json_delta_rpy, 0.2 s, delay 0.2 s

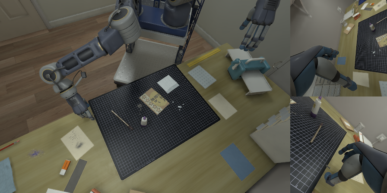R 817 -127 41, -6 21 -98, 71 69 11, 41, tips 13 3 100, 13 77 102, 5 36 62, -8 34 56. L 532 373 356, 0 0 -100, -100 0 0, 81, tips 13 10 103, 18 -89 104, 3 -89 105, -11 -90 102. Camera 1008 152 666, -47 -9 -88, -26 97 5

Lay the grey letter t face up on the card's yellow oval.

{"right": {"position": {"x": -0.2, "y": 0.2, "z": -1.9}, "rotation": {"roll": -0.9, "pitch": 0.9, "yaw": 0.3}, "grip": 0.22, "thumb": {"thumb_x": 1.1, "thumb_y": 5.8, "thumb_z": -0.1}, "index": {"index_x": 1.1, "index_y": -7.7, "index_z": -0.3}}}
